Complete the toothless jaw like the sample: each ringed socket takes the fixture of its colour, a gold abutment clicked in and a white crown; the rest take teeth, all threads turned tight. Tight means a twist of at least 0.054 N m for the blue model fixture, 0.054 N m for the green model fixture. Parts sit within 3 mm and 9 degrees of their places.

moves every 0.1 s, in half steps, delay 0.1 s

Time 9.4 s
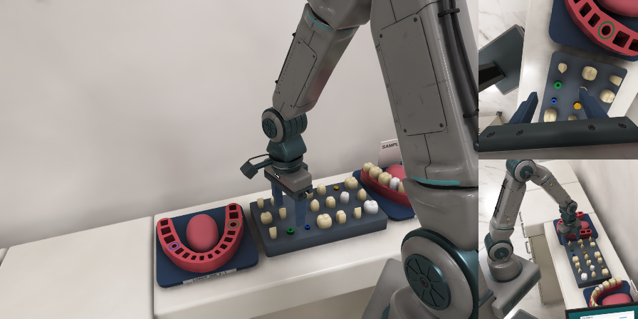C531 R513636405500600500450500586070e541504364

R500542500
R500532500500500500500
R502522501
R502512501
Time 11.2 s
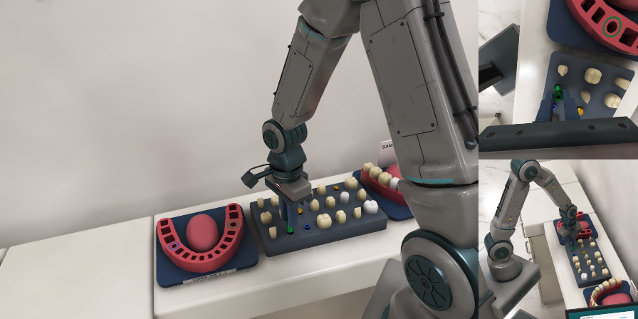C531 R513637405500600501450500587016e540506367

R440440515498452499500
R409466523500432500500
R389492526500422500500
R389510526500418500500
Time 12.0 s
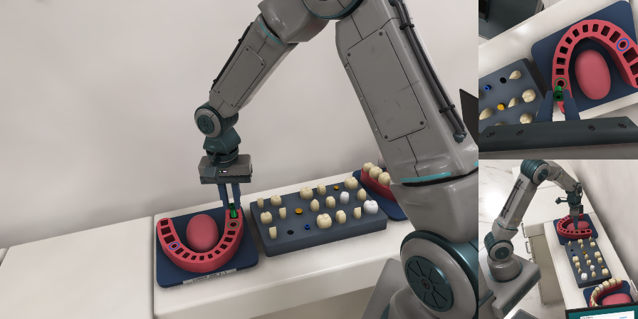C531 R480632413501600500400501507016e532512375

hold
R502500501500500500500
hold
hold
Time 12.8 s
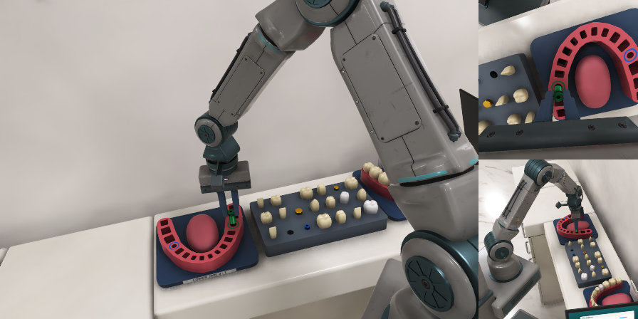C531 R480637413500600500400500497016e531515378

R499530502
R500522500
R500510500
hold
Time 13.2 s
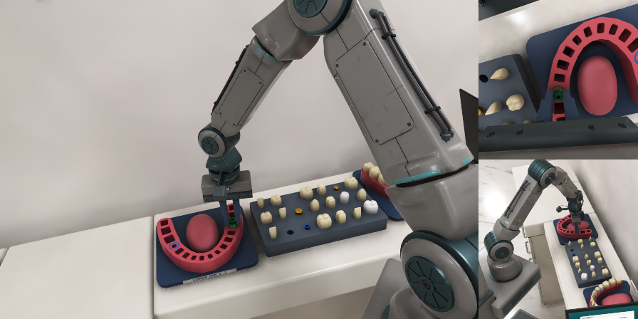C531 R480643414500600500400500497016e529518381

hold
R500502500500526500500
R500502500500556500500
R500502500500582500500
R500502500500598500500
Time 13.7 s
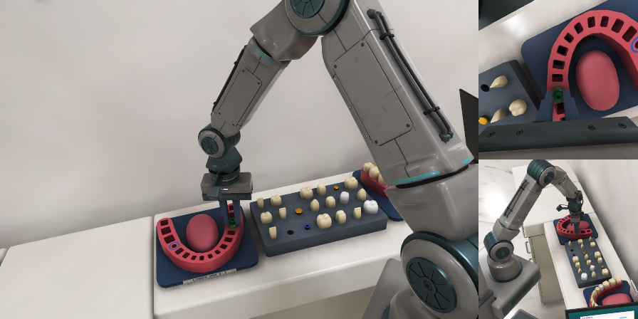C531 R480643414500600500402500517016e527518380

R500502500500606500500
R500502500502608501500
R500502500502606501500
R500500500499606502500
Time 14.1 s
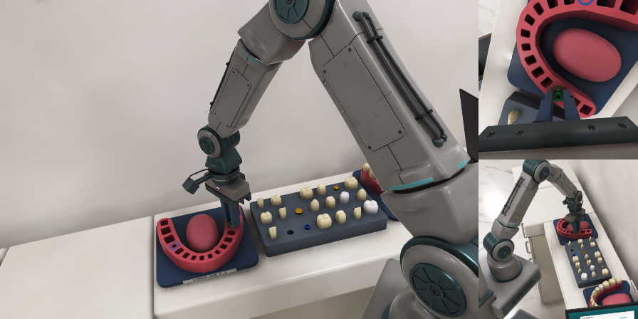C531 R480643414500600501441500581016e521517375

R500500500499606502500
R500500500500606500500
R501500498500606500500e465502470
R501500498500606500500
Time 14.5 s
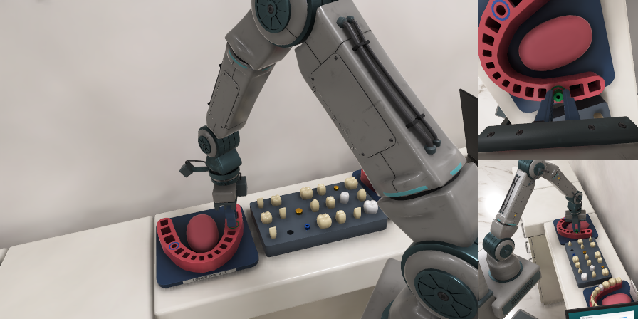C531 R480643414500600500518500598016e515517369

R499500498500606500500
R499500498500604500500
R499500498499604502500
R499500498499606502500
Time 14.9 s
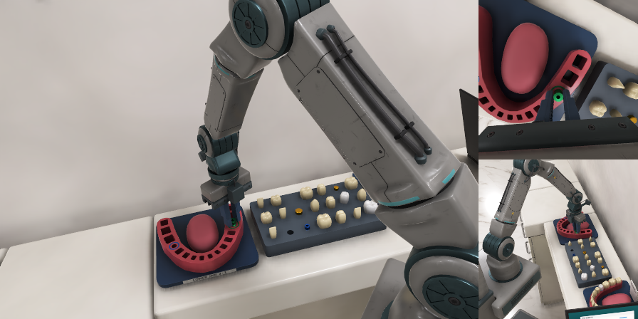C531 R480644414501600500583499555016e508518363

R499500498500606500500
R499500498500604500500
R499500498499604502500
R499500498499604502500
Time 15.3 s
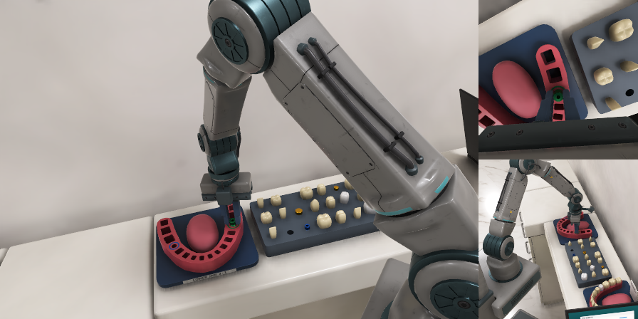C531 R480644414501600500598499478016e502520358

R499500498500604500500
R499500498500606500500
R497500497499606502500
R497500497501602502500e467520470
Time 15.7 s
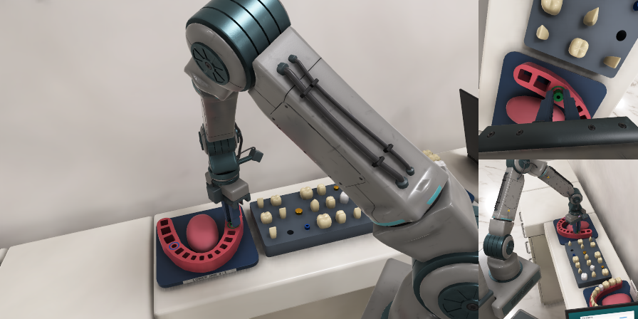C531 R480644414501600499552499415016e496523353

R497500497500586500500
R497500497500564500500
R497500497499534502500
hold
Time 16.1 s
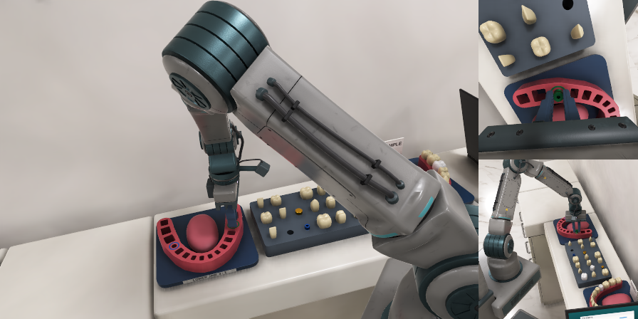C531 R480644414501600500490500401016e490526348

R497500497500500500500
hold
hold
R500500500500500500500
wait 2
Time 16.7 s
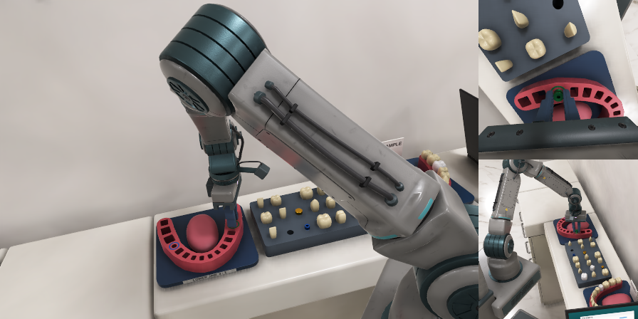C531 R480644414501600500484500401016e490527347

hold
R498500499500498500511
hold
R500500500500498500500
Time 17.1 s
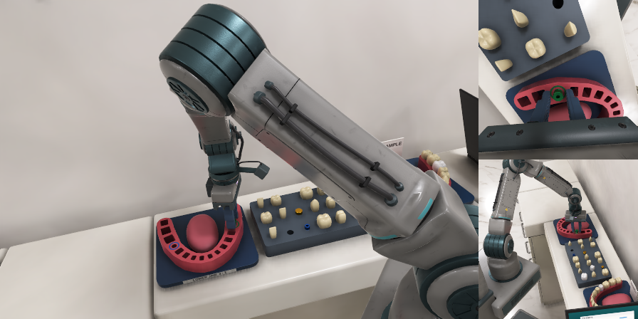C531 R480644414501600500485500401027e490527347

R501498498500478500500
R499498498500450500500
R498498499500424500500
R499500502500404500500
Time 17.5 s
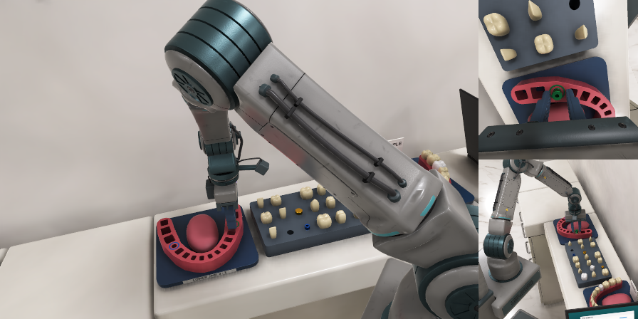C531 R480644413501600500511500401027e491525348

R500498500500394500500
R502498501500390500500
R500500500500390500500
R500500500500392500500
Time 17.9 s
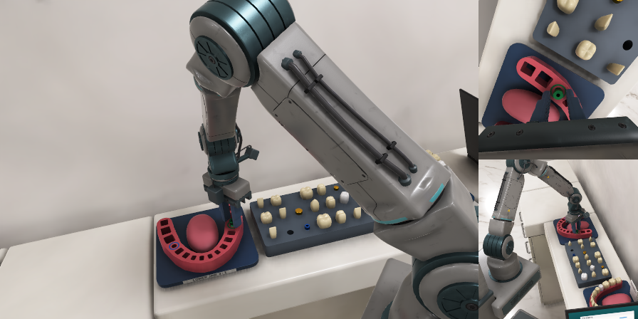C531 R480643413500600500579500439027e498521354

R500500500500392500500
R502500501501392498500
R502500501501392498500
R500500500498392499500
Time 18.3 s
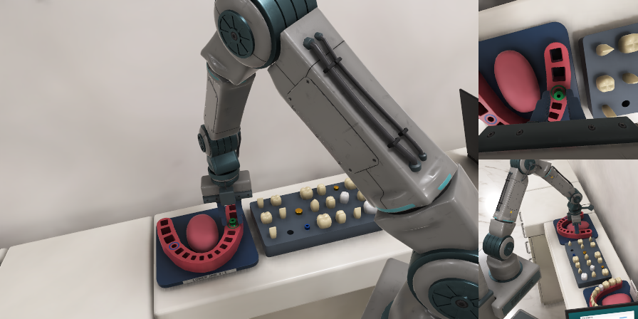C531 R480643414501600500599499517027e505518360

R500500500498392499500
R500500500500392500500
R500500500500390500500
R502500501500392500500
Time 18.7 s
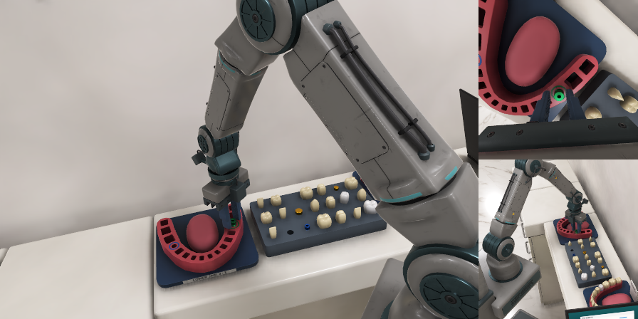C531 R480643413500600500554500584027e512517366

R502500501501392498500
R500500500501392498500e522500518
R498500499500392500500
R500500500498392499500
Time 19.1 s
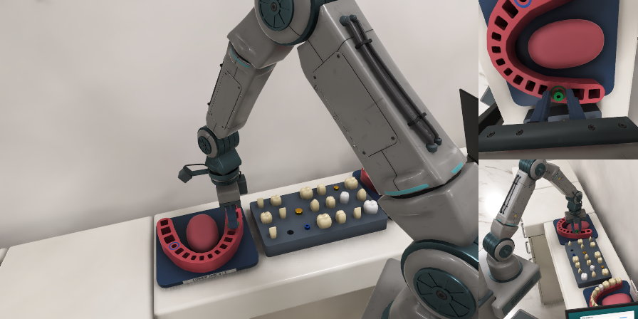C531 R480643413501600500475500597027e517517371

R502500501498392499500
R500500500500392500500
R500500500500392500500
R500500500500392500500
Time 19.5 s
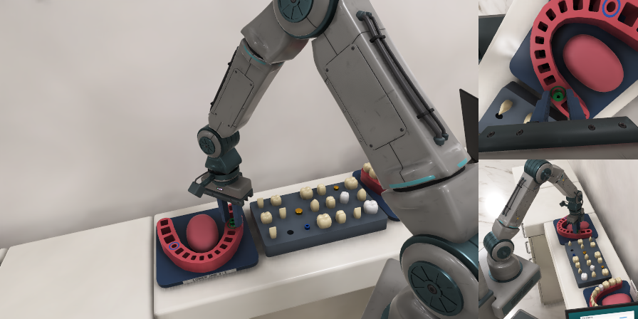C531 R480643413500600500412500547027e524517377

R500500500500408500500
R500500500500430500500
R500500500500458500500
hold
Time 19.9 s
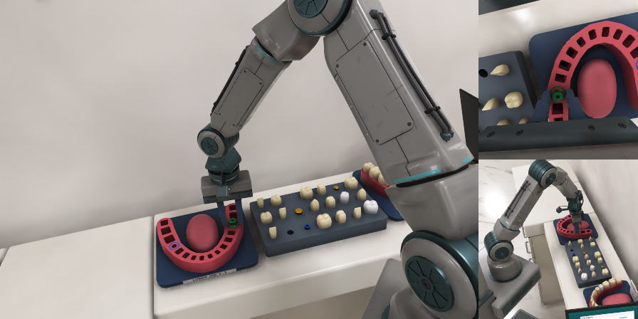C531 R480643414500600500401500486027e529519382

hold
R500500500500502500473
hold
R500500500500500500500
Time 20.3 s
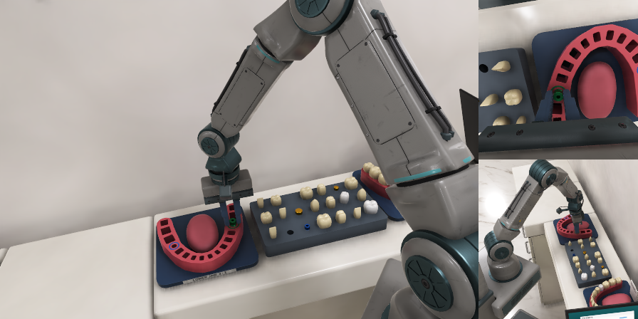C531 R480643414500600500401500484017e530519383

hold
R500500500500502500500
R500500500500522500500
R500500500500548500500
R500500500500576500500
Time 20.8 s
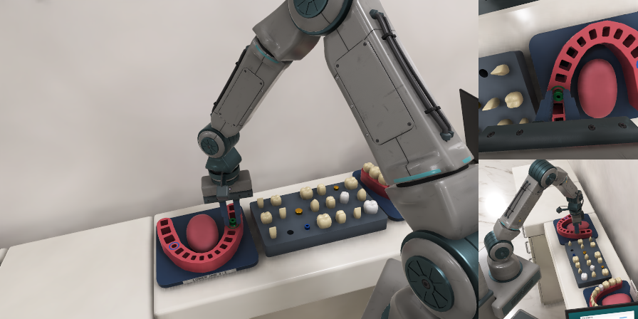C531 R480643414500600500400500495017e529519382

R500500500500598500500
R500500500502606501500
R500500500502608501500
R500500500500610500500e467494470
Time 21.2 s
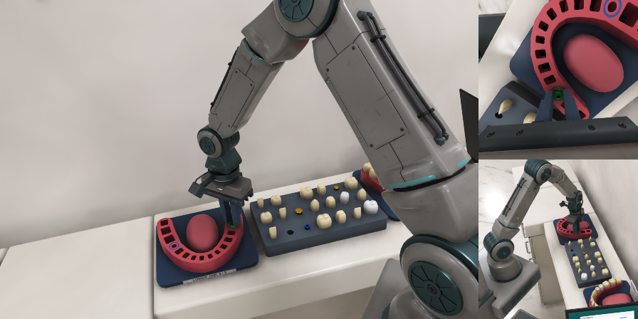C531 R480643414500600500423500563017e524517377

R500500500499608502500
R500500500501608502500
R501500498500608500500
R501500498500608500500
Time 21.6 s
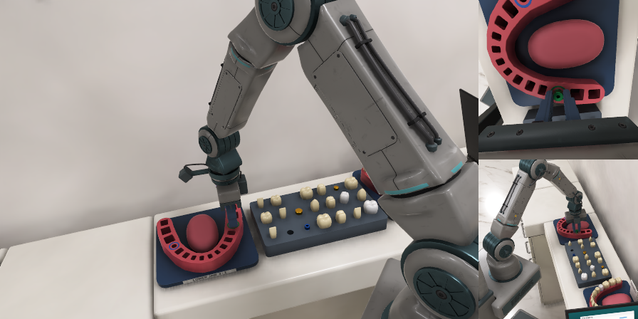C531 R480644414500600500495500600017e518517371

R501500498500608500500
R501500498500608500500
R499500498500608500500
R499500498500608500500
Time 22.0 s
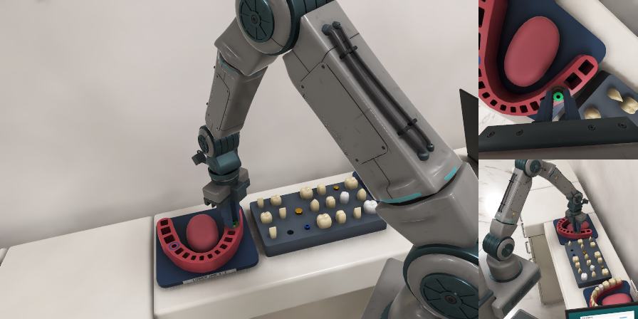C531 R480644414500600500570500572017e511517366

R499500498500608500500
R499500498499608502500
R499500498499610502500
R499500498500610500500e463512467
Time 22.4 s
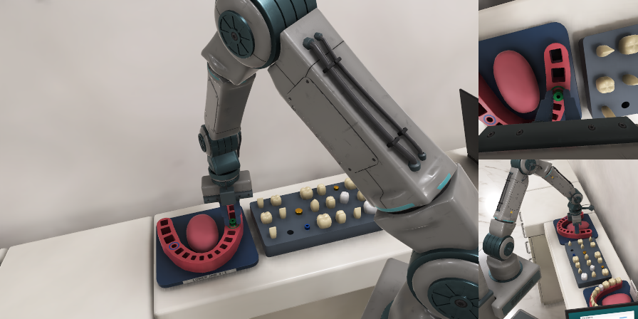C531 R480644414500600500600500497017e505519361

R499500498500608500500
R499500498499608502500
R497500497499608502500
R497500497500608500500
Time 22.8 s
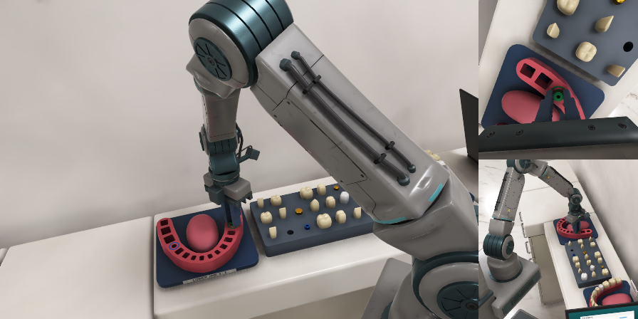C531 R480644414500600500565500424017e498521354

R497498497500606500500
R497498497501592502500
R497498497501570502500
R496498499500540500500
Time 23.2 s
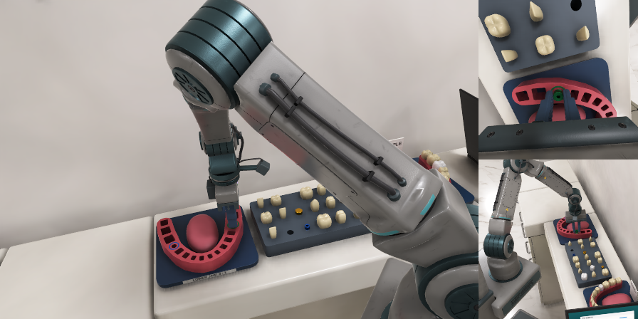C531 R480644414501600500497500400017e491525349

R496498499500514500500
R496498499499502502500
hold
R500500500500500500500
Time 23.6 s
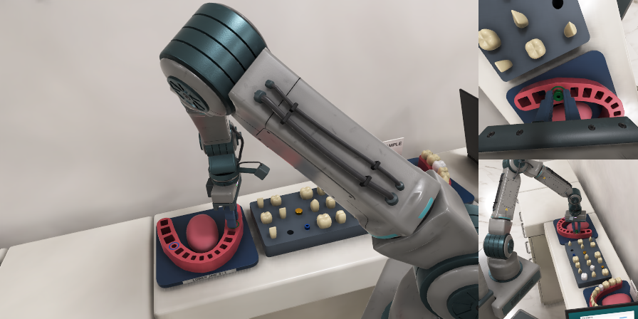C531 R480644414501600500484500401017e490527347

hold
hold
hold
R498500499500498500510
hold
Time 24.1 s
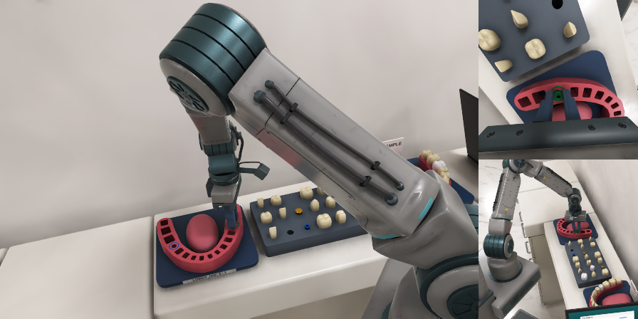C531 R480644414501600500484500401017e490527347

hold
R500500500500482500500
R500498500499456502500
R500498500500428500500
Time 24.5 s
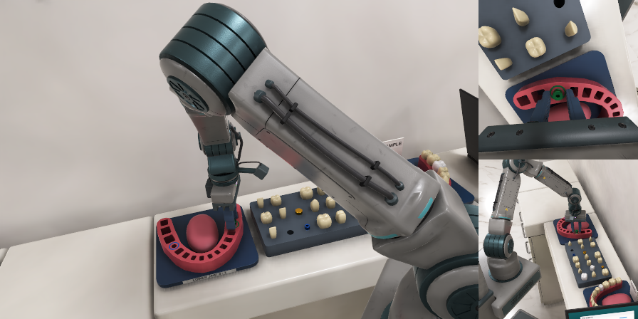C531 R480644414501600500490500400027e490526348

R501500498500406500500
R498500499500394500500
R502500501500392500500
R500500500500392500500
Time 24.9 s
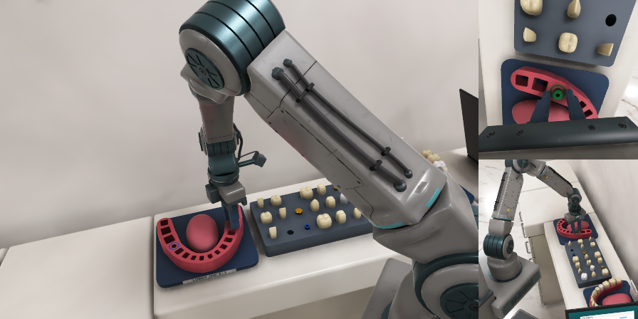C531 R480644413500600500553500415027e496522353

R500500500501392498500
R500498500501392498500
R502500501500392500500
R502500501498392499500
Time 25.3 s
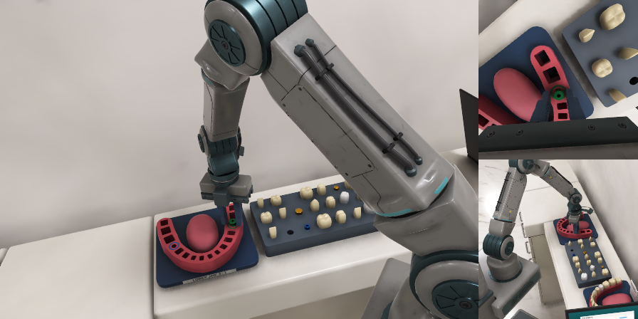C531 R480644413500600501598500482027e503519359

R500500500499392498500
R500500500501392498500
R500500500500392500500
R500498500500390500500
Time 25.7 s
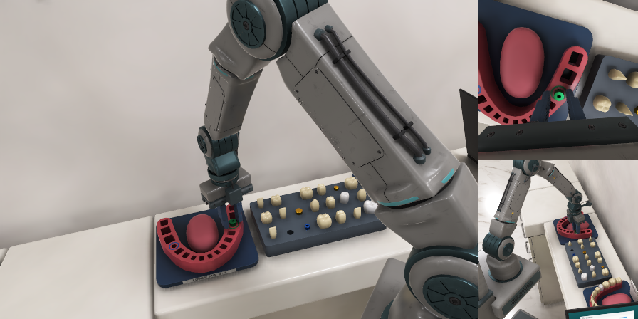C531 R480644413501600500580499560027e510517365

R500500500500390500500
R500500500500392500500
R502500501501392498500
R502500501501392498500e522502520
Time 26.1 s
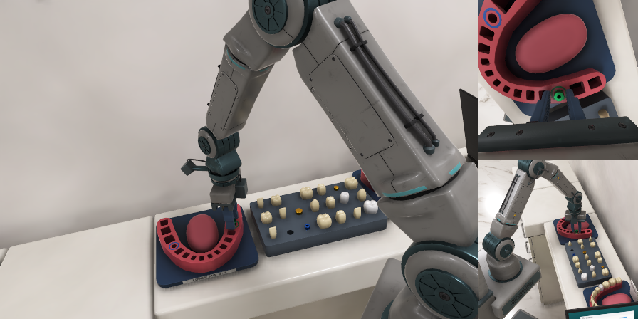C531 R480644413500600500509500600027e516517371

R500502500499392498500
R500500500498392499500
R502500501500392500500
R500500500500392500500
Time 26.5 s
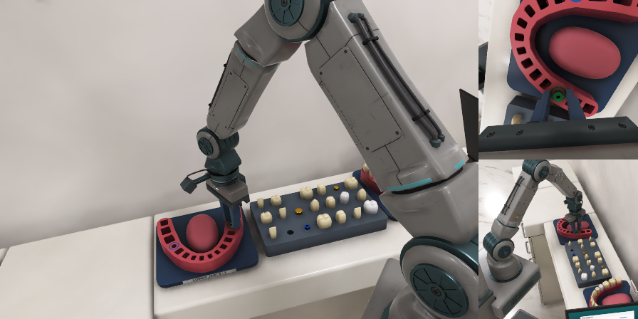C531 R480644414501600500433500574027e522517376

R498500499500392500500
R500500500500404500500
R502500501500426500500
R500500500498454499500
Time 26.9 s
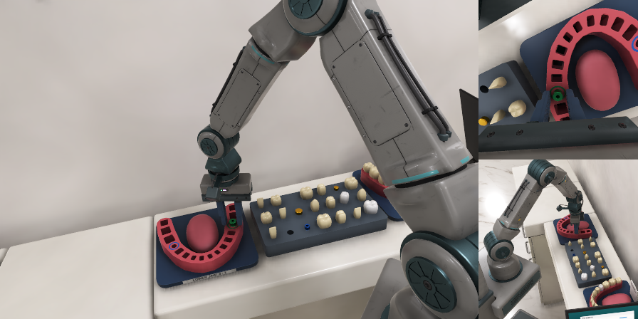C531 R480644414500600500400500504027e528518381

R500500500500480500500
hold
hold
R500500500500502500473
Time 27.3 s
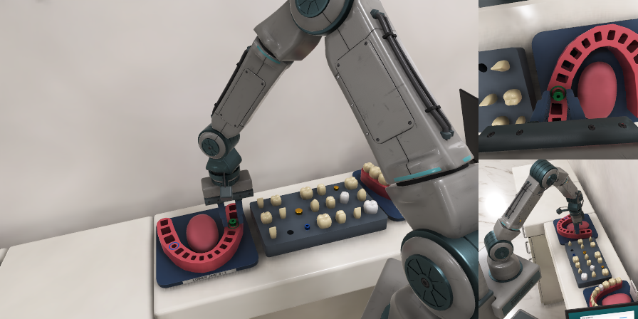C531 R480644414500600500402500483027e530519383

hold
hold
hold
hold
R500500500500516500500
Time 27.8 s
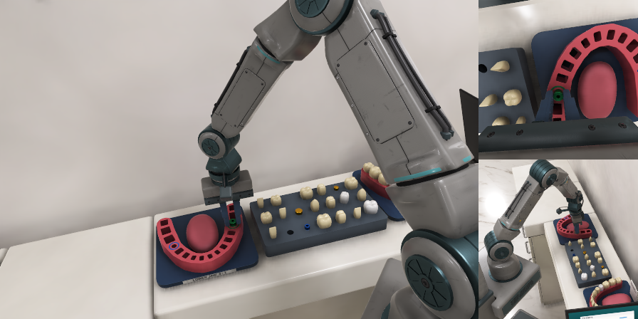C531 R480644414500600500401500483017e530519383

R500500500500544500500
R500500500500572500500
R500500500500594500500
R500500500500604500500
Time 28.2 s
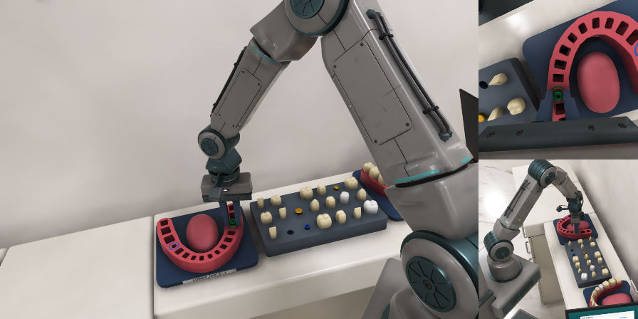C531 R480644414500600500401500515017e527518381

R500500500500608500500
R500500500499608502500
R498500499501608502500
R498500499502608501500
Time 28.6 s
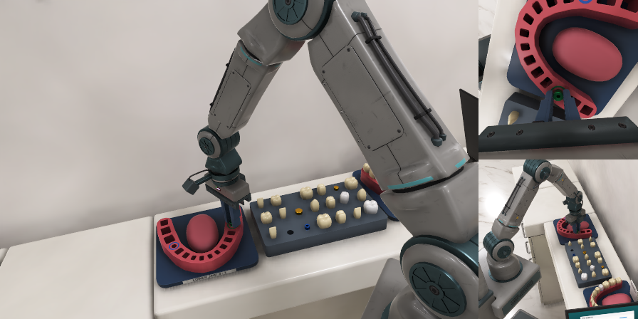C531 R480644414500600500442500582017e522517376

R498500499500608500500e465498468
R498500499500608500500
R498500499500608500500
R498500499499608502500
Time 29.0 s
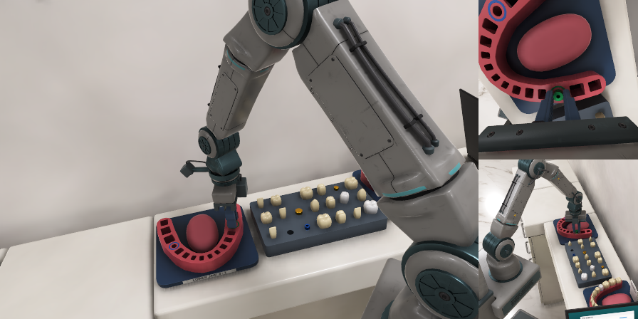C531 R480644414501600500521500598017e514517369

R498500499501610502500
R498500499500610500500
R498498499500608500500
R498498499499608502500
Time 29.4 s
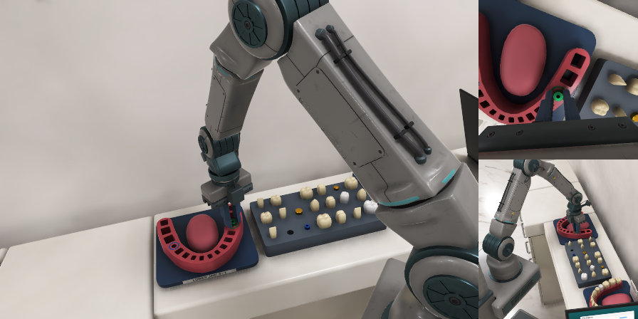C531 R480644414501600500587499550017e508518364

R498498499501608502500
R498498499500608500500
R498498499500608500500
R498498499501608502500
